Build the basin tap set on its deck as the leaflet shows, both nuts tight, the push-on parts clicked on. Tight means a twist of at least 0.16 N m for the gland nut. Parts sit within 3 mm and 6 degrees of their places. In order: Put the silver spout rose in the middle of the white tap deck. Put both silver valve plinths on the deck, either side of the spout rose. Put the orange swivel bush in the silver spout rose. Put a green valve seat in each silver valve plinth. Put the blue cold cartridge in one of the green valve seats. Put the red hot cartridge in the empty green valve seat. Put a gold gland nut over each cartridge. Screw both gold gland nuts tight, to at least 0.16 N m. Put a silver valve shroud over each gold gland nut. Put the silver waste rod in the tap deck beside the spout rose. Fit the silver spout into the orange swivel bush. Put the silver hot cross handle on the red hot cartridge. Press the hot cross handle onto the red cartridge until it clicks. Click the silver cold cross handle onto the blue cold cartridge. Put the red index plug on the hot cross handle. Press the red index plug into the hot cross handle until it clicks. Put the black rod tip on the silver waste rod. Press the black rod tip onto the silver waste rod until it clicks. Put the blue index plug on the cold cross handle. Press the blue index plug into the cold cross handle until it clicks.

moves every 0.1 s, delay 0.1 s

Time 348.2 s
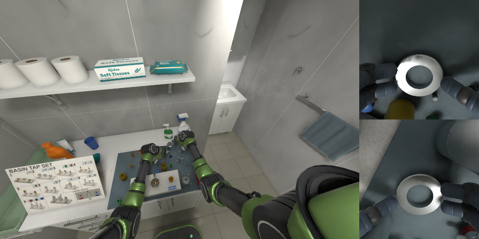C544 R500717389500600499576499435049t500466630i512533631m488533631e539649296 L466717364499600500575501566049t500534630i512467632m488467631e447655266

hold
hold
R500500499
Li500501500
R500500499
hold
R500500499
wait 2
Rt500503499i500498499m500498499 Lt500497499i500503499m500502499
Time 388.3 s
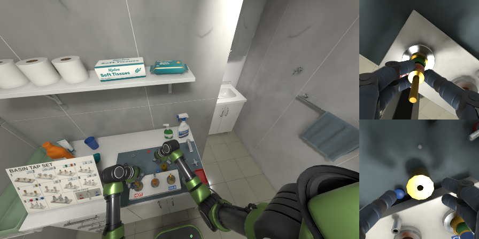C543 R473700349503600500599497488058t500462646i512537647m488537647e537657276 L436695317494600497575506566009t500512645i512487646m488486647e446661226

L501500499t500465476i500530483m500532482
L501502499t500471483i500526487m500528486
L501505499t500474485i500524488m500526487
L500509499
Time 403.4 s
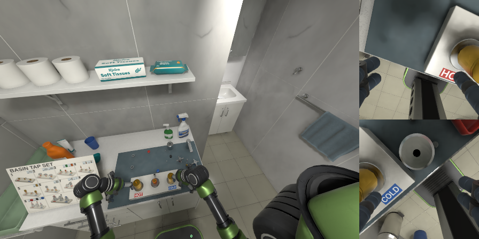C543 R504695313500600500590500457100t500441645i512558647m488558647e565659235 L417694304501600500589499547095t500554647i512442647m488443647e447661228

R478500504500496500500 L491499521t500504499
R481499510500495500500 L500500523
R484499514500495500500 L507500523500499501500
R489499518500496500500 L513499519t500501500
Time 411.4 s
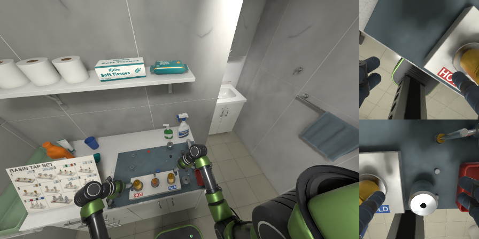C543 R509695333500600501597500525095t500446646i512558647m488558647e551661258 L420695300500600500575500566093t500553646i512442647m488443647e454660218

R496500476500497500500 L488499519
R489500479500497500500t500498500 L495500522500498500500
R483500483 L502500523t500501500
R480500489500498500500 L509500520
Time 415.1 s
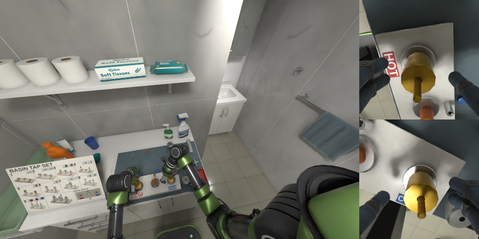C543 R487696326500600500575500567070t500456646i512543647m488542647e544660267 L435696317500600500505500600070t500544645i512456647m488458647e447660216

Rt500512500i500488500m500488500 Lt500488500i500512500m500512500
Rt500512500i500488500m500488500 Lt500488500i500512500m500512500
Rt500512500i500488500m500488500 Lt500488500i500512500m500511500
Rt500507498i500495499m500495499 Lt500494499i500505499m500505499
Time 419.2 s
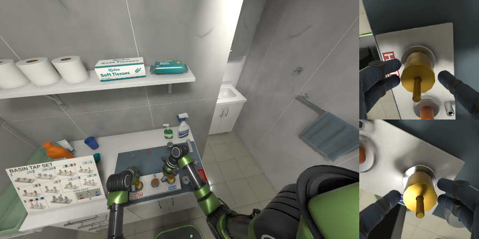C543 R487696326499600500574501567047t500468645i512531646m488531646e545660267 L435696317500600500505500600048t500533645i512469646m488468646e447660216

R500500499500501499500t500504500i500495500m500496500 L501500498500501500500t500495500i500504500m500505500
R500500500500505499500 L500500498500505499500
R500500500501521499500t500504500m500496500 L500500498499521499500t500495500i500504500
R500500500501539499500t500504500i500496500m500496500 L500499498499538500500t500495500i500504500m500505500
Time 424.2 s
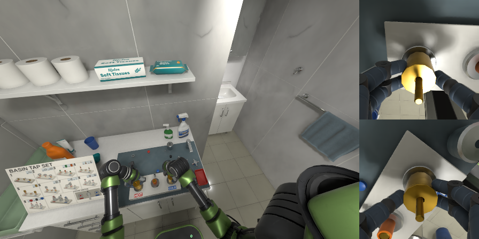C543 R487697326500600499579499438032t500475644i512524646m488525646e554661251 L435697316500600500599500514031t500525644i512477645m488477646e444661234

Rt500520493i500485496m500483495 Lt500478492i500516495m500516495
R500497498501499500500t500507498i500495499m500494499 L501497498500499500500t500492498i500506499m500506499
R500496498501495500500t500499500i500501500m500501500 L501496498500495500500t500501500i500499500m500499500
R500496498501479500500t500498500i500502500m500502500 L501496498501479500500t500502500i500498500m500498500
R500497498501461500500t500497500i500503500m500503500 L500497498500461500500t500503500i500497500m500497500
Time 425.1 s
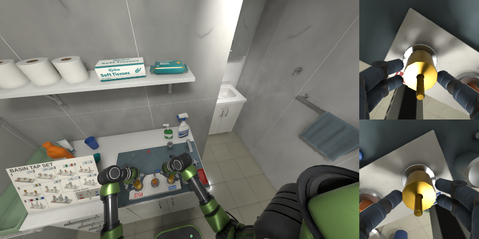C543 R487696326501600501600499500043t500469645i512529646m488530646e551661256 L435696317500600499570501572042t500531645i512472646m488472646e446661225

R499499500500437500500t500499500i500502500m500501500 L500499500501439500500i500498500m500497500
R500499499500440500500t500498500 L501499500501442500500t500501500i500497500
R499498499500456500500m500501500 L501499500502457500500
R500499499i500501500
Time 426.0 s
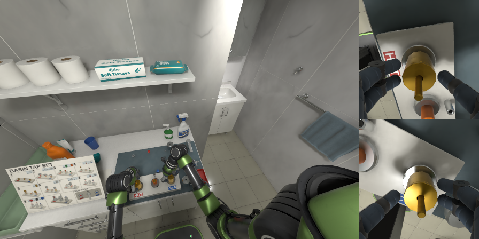C543 R487696326500600501574500567048t500467646i512531646m488531646e544660267 L435696317500600500505500600047t500533646i512469646m488469646e447660216

hold
Rt500505500m500496500 Lt500495499i500504500m500504500
Rt500505500i500495500m500496500 Lt500495500i500505500m500505500
Rt500501499i500499500m500499500 Lt500489497i500508498m500508498
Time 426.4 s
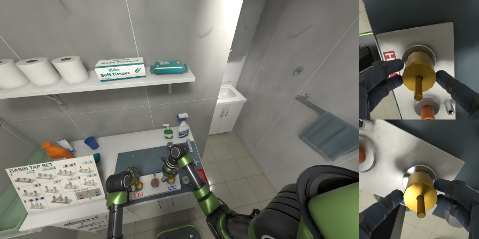C543 R487696326500600501574500567038t500472646i512527646m488527646e544660266 L435696317500600500506500600038t500529645i512473647m488473647e447660216

Rt500511496i500492498m500492498 Lt500475490i500519494m500519494
Rt500524490i500482494m500482494 Lt500466484i500525490m500525490
Rt500535483i500473490m500473490 Lt500468485i500523491
R501499499500504500500t500534483i500473489m500473490 L501499498500504500500t500467485i500525491m500527490
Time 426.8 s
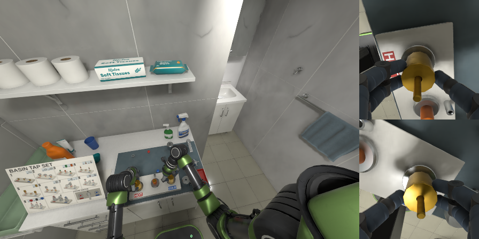C543 R487696326500600501574500567032t500476644i512524646m488525646e545660266 L435696317501600500505500600032t500525644i512476646m488475646e447660216

R501499500499511500500i500473489 L501500498500511501500t500468485m500526490
R501500500499524500500t500532484i500473490 L501501498499524501500t500469486i500524492m500525491
R501500500499538500500t500532485i500474490 L501501498499538501500i500523492
R501500500500549500500t500531486m500474491 L501501498499548500500
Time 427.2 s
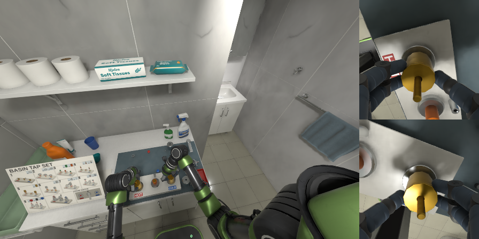C543 R487696326501600500586499550031t500476644i512524646m488524646e546660264 L435696317500600499525501597032t500525644i512476646m488476646e447660218

R501500500500554501500 L501501498500554500500t500470487m500523492
R501500500500557501500i500476491m500476491 L501501497500557499500t500471487i500522492
R501500500500557501500t500530486 L500500499501558499500t500471488m500520493
R501500499500558501500 L499500499500558499500t500473489i500521493m500517494
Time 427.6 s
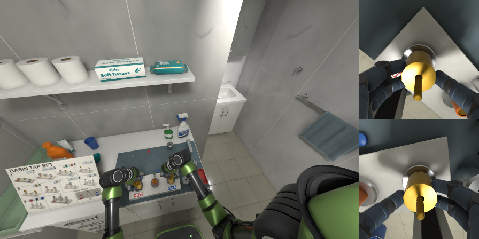C543 R487697327501600499600499493031t500476644i512524646m488524646e550661257 L436697317499600499574501568031t500525644i512475646m488479645e446661225

R501500499501557501500t500530487m500476492 L498500500501559499500
R501500499501548501500 L497499503501549499500t500475490m500512496
R500500499501531501500 L497499505501533499500t500477491i500520494
Lt500481493i500519495m500506498
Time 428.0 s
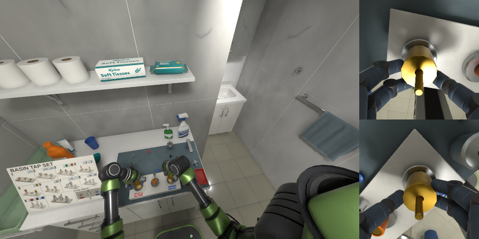C543 R487697328500600500582500442031t500475644i512523646m488524646e553661253 L436697316500600499598501521026t500523644i512473646m488486644e444661233

Rt500529487i500478492m500478492 Lt500484495i500517496m500503499
R500500499500502500500 Lt500487496i500515496m500500499
Rt500528489i500479493m500479493 Lt500489497i500513497m500499500
Rt500527489i500480493 L499499503501502500500t500491498i500512497m500498501
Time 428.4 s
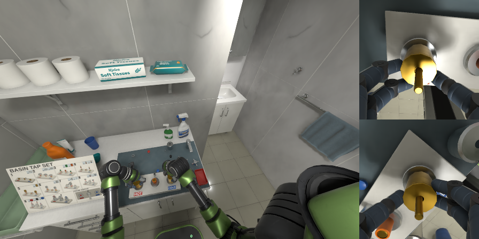C543 R487697327500600500579500438032t500475644i512523646m488524646e554661252 L436697316500600499599500516026t500522644i512472647m488486643e443661234

Rm500480493 Lt500492498m500497501
Li500512498
Lt500495498i500508498
L500499501500500500500t500498500i500503500m500501500
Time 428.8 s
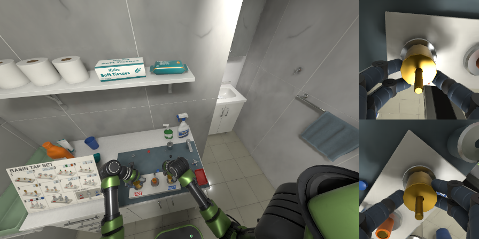C543 R487697327500600500579500438032t500475644i512523646m488524646e554661252 L436697316500600499599500515029t500523644i512472647m488483645e443661234

L501500499t500501500i500499500
L501500498500499500500t500501500i500498500m500501499
L501499498t500503500i500497500m500499500
L501491498500498500500t500504500i500496500m500497500
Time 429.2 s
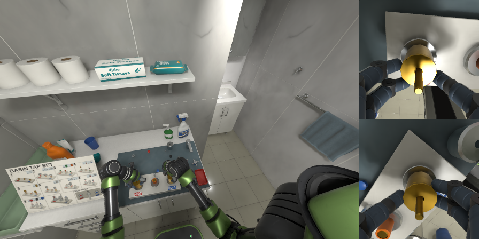C543 R487697327500600500579500438032t500475644i512523646m488524646e554661252 L436697316500600499599500515032t500525644i512469647m488482645e444661234

L501484499500496500500t500511500i500491499m500483501
L501483500500490500500t500510501i500494500m500482502
L501487500500484500500i500498500
L500493500500479500500m500494501
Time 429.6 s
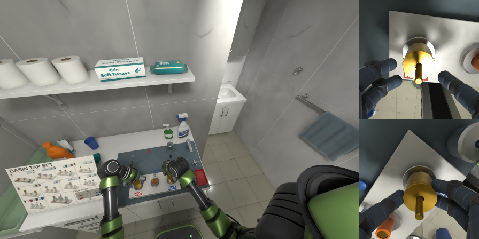C543 R487697327500600500579500438032t500475644i512523646m488524646e554661252 L436692316500600499597501524054t500535645i512463647m488466646e444661233

L500496500500477500500m500498500
L500498500500476500500t500501500
L500498501500475500500
L500498501501475501500
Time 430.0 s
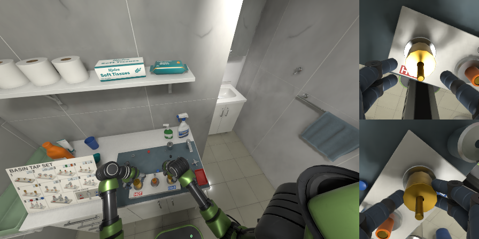C543 R487697327500600500579500438032t500475644i512523646m488524646e554661252 L436691316500600498588501548055t500537645i512464647m488464646e445661230

L500498501501475501500
L500497501501476501500
L500498501501476500500
L500498501501476500500
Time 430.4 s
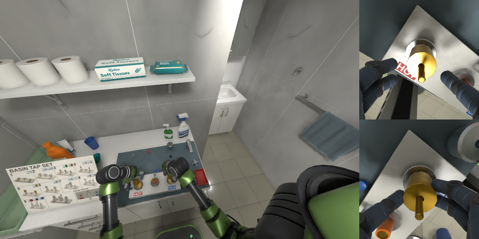C543 R487697327500600500579500438032t500475644i512523646m488524646e554661252 L436691317500600499571501570055t500537645i512464647m488464646e446661226

L499498500500475500500
L499498501500475500500
L500498501501475500500
L500498501501476500500
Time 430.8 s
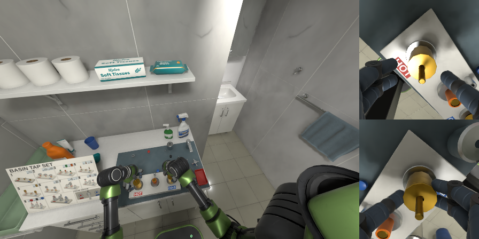C543 R487697327500600500579500438032t500475644i512523646m488524646e554661252 L435690317500600499553501585055t500537645i512464647m488464646e446661224

Rt500526490 L500498501501476501500
L500498501500476501500
L500499501500476501500
L500500501500476500500
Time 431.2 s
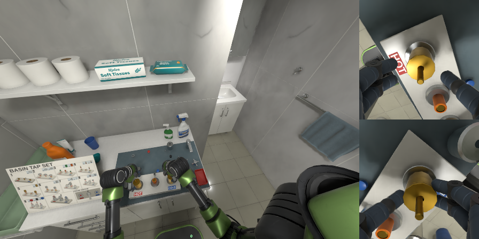C543 R487697327500600500579500438032t500475644i512523646m488524646e554661252 L435690318500600499525501597055t500537645i512464647m488464646e446661221

L500504501501477500500
L500513500501484500500
L500521499
L500519499500497501500
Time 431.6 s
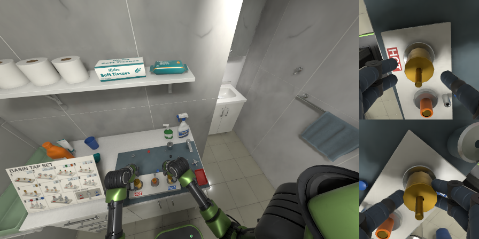C543 R487697327500600500579500438032t500475644i512523646m488524646e554661252 L435693319500600500505500600055t500537645i512464647m488464646e446660219

L500512499
hold
hold
hold
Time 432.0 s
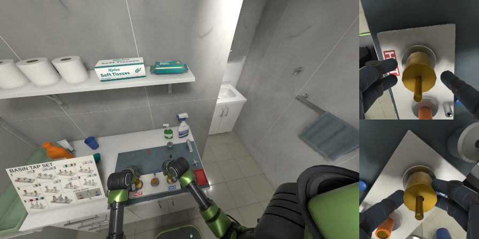C543 R487697327500600500579500438032t500475644i512523646m488524646e554661252 L435696319499600499504501600055t500537645i512464647m488464646e446660218

hold
R500499499500499500500t500513496i500490497m500489497 L500499499500500499500t500496500i500503500m500503500
R500499499500495501500t500501500i500499500m500499500 L500498499501500499500t500481496i500515497m500514498
R500499499500479500500t500499500i500501500m500501500 Lt500495499i500505499m500504499
R500500499501461500500t500497500i500502500m500502500 L501499499t500480494i500517496m500517496
R500500499501446500500t500497500i500503500m500503500 Lt500507502i500495501m500496501
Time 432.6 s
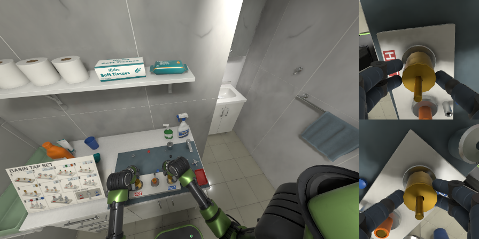C543 R487696327500600499585499447036t500473645i512525646m488526646e553661253 L435696319500600500504500600038t500528644i512473645m488472645e446660218

R500500499501440501500t500496500i500505500m500505500 Lt500508502
R500499499500437501500t500495500i500505500m500505500 Lt500510503i500492502m500492502
R500499500500437500500t500497500 Lt500504501i500496501
R500499500500437500500t500498501 Lt500499500m500498500
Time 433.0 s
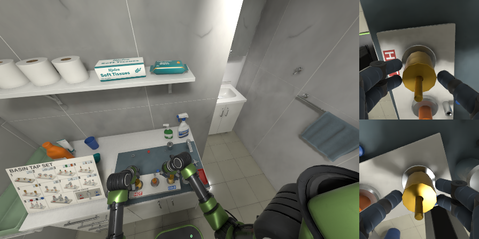C543 R487697326500600500600500509045t500468645i512530646m488531646e549661259 L435696318500600500504500600049t500535646i512468647m488469647e446660218

R500499500500440500500 Lt500498499
R500499499500456501500
hold
R500499499499490500500
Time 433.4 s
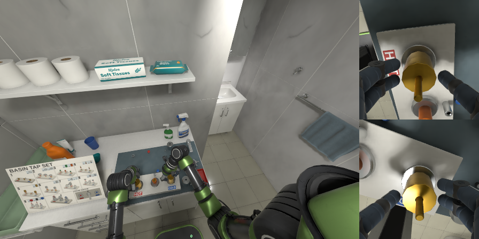C543 R487697326500600501577500564048t500467646i512531646m488532646e545660266 L435696318500600500504500600048t500533645i512468647m488468646e447660217

Ri500501501
hold
hold
Rt500505500i500495500m500496500 Lt500495500i500506500m500505500
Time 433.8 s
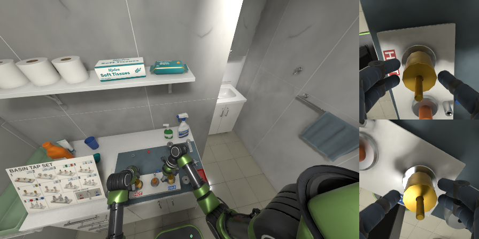C543 R487696327500600500573500568048t500467646i512532647m488532646e544660268 L435696318500600500504500600048t500533645i512468647m488468646e446660217

hold
Rt500505500i500494500m500496501 Lt500495500
Rt500505500i500494500m500496501 Lt500495500i500505500m500505500
Rt500501500i500496500m500495500 Lt500499500i500501500m500501500
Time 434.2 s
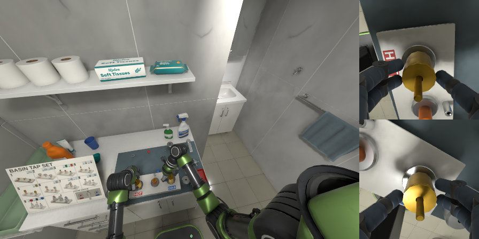C543 R487697327500600500574500568040t500471646i512528647m488528646e544660267 L435696318500600500504500600039t500529645i512473647m488472646e446660217

Rt500505499i500497499m500497499 Lt500487496i500510497m500509498
Rt500515495i500489497m500490497 Lt500471488i500522492m500521493
Rt500525490i500482494m500483494 Lt500462480i500531487m500529488
R501499498501504500500t500525490i500482494m500483494 L500499498500504500500t500466483i500528489m500525490
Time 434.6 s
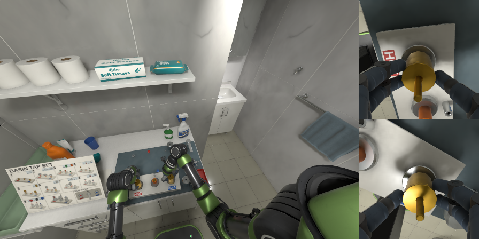C543 R487697326500600500574500568035t500473645i512525647m488526646e544660267 L435696318500600500504500600033t500526645i512476646m488476646e446660217

R501499498501512500500t500526490i500482494m500481494 L500499498500512500500t500468485m500524491
R502499498501524500500t500525490 L500499498500524500500t500470486i500526490m500523491
R502499498500538500500 L500499498500537500500t500470487i500525491m500522492
R502499498500549500500t500524490m500482494 L500499498500548501500t500471488m500521493
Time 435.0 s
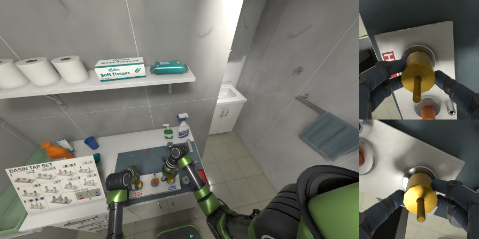C543 R487697326500600500580500560033t500475645i512523646m488525646e545660265 L435696318501600500514500599031t500525644i512476646m488477645e447660218

R501499498500555500500 L499499498500555500500t500472488i500524491m500520493
R501499498500558501500 L498499498501558500500
R501499498500558501500 L496499500501559500500t500473489i500524492m500515495
R501499498500559501500 L495499502502559500500t500474490i500523493
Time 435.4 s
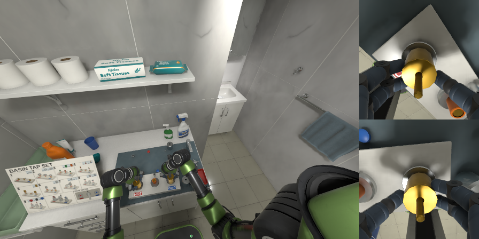C543 R486697327501600500600499501033t500474645i512523646m488525646e550661257 L436697317500600498568501574029t500524644i512474646m488482645e446661225

R500499498500559501500 L495499504502559499500t500477491i500522493m500510496
R499499498500549501500 L496499504501549499500t500479493i500520494m500508497
R499499497501532501500 L496498505501533499500t500481494i500519495m500506498
Lt500484495i500518495m500502499
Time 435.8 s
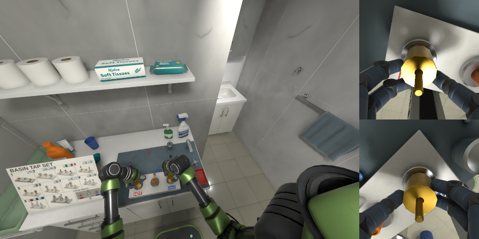C543 R487697328501600500586499449033t500474645i512523646m488525646e553661253 L435697317500600499596500529026t500523644i512473647m488486643e444661233

Lt500489496i500516496m500499500
Lt500492498i500514497m500496501
L497498507502502500500t500494499i500512498m500494502
Lt500495499i500511497
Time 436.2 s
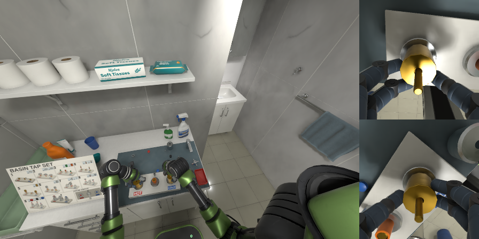C543 R487697328501600501578500438033t500474645i512523646m488525646e553661252 L435697317500600498599500516026t500523644i512472647m488486644e443661236

Lt500495499m500494501
R500500500500500500500 Lt500495499i500509498m500500499
Li500507499m500503499
Li500506499
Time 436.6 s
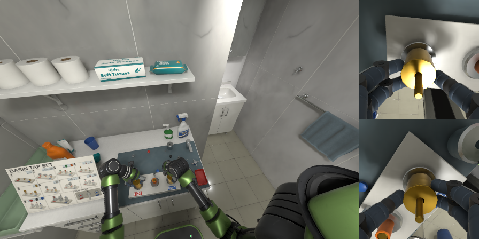C543 R487697327501600500578500438032t500475644i512523646m488525646e554661252 L435697318500600499599500515032t500525645i512473647m488478645e443661236

hold
Rt500521492i500484494m500484495 Lt500492498m500505499
R500499499t500509497i500493498m500493498 Lt500487495i500511497m500509497
R499498498500497501500t500499500i500501500m500501500 Lt500483494i500514496m500511496
R499498498500483501500t500498500i500502500m500502500 Lm500511496
R500498498500464500500t500497500i500503500m500503500 Lt500481493i500516496m500514495
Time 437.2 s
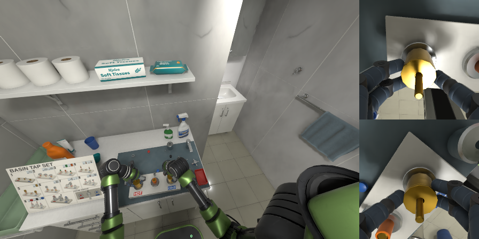C543 R487697327501600500579500439036t500473644i512525646m488526646e554661252 L435697318500600499599500515031t500525645i512474647m488479645e443661236

R500499498500448500500t500497500i500503500m500504500 Lt500480493i500517496
R500499499500440500500t500496500i500506500
R499499500500437500500t500495500i500505500m500503500 Li500516496
R499499500500436500500t500497501
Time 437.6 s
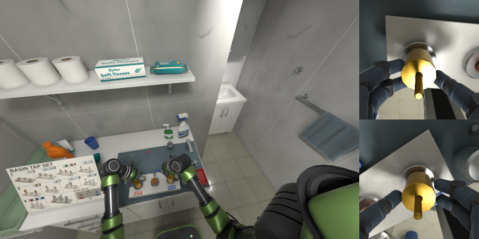C543 R487697327501600500598499479042t500470645i512528646m488530646e552661255 L435697318500600499599500515031t500524644i512474647m488480645e443661236

R499499500500436500500t500499501 Lt500482494i500515496m500513496
R500500500500438500500
R500499500499452500500
R500499500499471500500 Lt500483495i500514497m500512496
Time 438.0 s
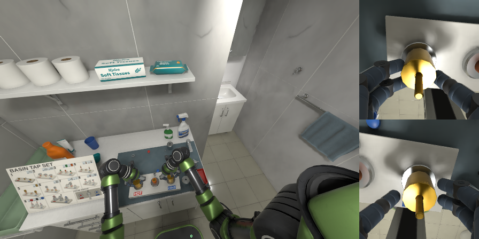C543 R487697327501600501588499547048t500467645i512532646m488531646e546661264 L435697318500600499599500515031t500525645i512474647m488480645e443661236

Li500513497
Lt500484495m500511496
hold
Lt500485495i500512497
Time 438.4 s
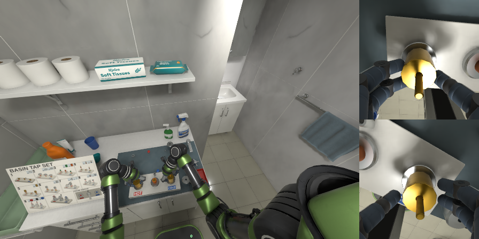C543 R487696327500600500574500568047t500467645i512532646m488531646e544660268 L435697318500600499599500515031t500525645i512474647m488480645e443661236

Rt500505500i500495500m500496500 Lm500510496
hold
Rt500505500
Rt500505500i500496500m500496500
Rt500501500i500496500m500496500 Lt500483495i500513497m500512496
Rt500503499i500499500m500499500
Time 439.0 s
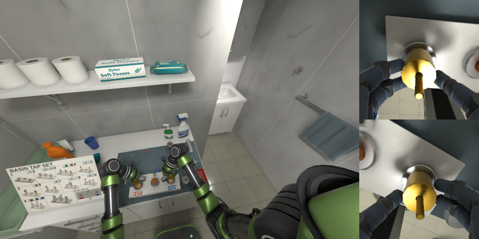C543 R487696327500600500574500568037t500472646i512526646m488527646e544660268 L435697318500600499599500515031t500525645i512474647m488480645e443661236

Rt500516494i500489497m500489497
Rt500530487i500479493m500479493
R500500499500503500500t500536481i500473489m500473489
R500500499500510500500t500534483m500474490 Lt500484495i500512497m500511496
R501500500500521501500t500533484i500474490
R501500500500535501500t500532485
